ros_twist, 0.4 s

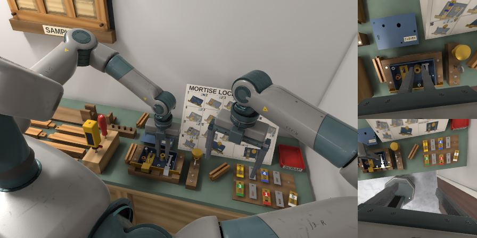R 446 -273 268, 0 0 -100, 0 -100 0, 128. L 535 11 62, -1 0 -100, 28 -96 0, 24. Base. Camera -41 -332 805, 69 34 -64, 47 -88 5

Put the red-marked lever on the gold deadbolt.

right_twist: {linear: {x: 0.000, y: 0.000, z: 0.000}, angular: {x: 0.00, y: 0.00, z: 0.00}}
right_gripper: {position: 0.128}
left_twist: {linear: {x: -0.001, y: 0.001, z: 0.121}, angular: {x: 0.00, y: 0.00, z: 0.00}}
left_gripper: {position: 0.024}
cmd_vel: {linear: {x: 0.000, y: 0.000}, angular: {z: 0.000}}
